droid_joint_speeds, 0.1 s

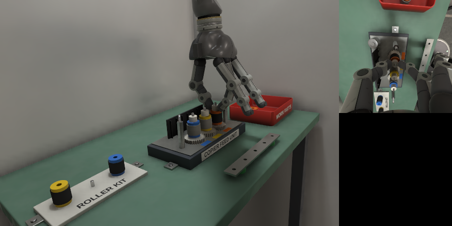R joints -19 43 -46 90 11 75 112, 631 -131 99, -5 -1 -100, -98 -21 5, 14, tips 0 -21 176, 30 107 171, 0 16 178, -30 102 173. Torso joints 687. Camera 180 319 276, 79 -54 -30, -58 -81 -9

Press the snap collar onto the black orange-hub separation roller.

[0.00, 0.00, 0.00, 0.00, 0.00, 0.00, 0.00, 0.89, 0.000, -0.014, 0.001, 0.000, 0.000, 0.000, 0.000, 0.017, 0.002, 0.000, 0.000, 0.000, 0.000]
